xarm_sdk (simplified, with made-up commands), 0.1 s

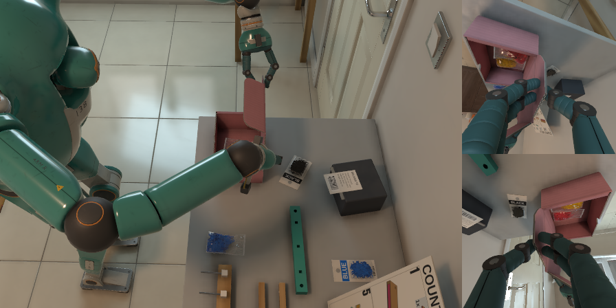R 598 -132 172, 22 61 -76, -96 29 -4, 2, tips 0 -10 146, 12 6 147, -12 11 147. L 599 121 165, 21 -61 -77, 95 30 2, 0, tips 0 9 145, 12 -6 146, -12 -10 147. Base. Camera 543 -802 1073, -2 60 -80, 100 3 0
right.set_servo_cartesian([598.5, -131.8, 172.0, -177.1, 40.2, -105.2])
right.set_gripper_position(11)
right.move_thumb(0.0, -10.1, 146.1)
right.move_index(11.5, 6.4, 147.3)
right.move_middle(-11.5, 10.7, 146.8)
left.set_servo_cartesian([598.8, 120.6, 165.0, 178.2, 39.9, 106.1])
left.set_gripper_position(1)
left.move_thumb(0.0, 9.3, 145.0)
left.move_index(11.5, -6.0, 145.9)
left.move_middle(-11.5, -9.9, 146.6)
base.move(0.0, 0.0, 0.0)

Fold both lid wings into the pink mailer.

right.set_servo_cartesian([590.8, -129.9, 171.0, -177.1, 40.1, -114.0])
right.set_gripper_position(4)
right.move_thumb(0.0, 4.8, 138.5)
right.move_index(11.5, -2.0, 142.2)
right.move_middle(-11.5, 1.1, 142.2)
left.set_servo_cartesian([590.6, 117.9, 165.0, 178.4, 40.4, 114.9])
left.set_gripper_position(0)
left.move_thumb(0.0, -6.1, 137.4)
left.move_index(11.5, 4.5, 141.5)
left.move_middle(-11.5, 2.9, 140.8)
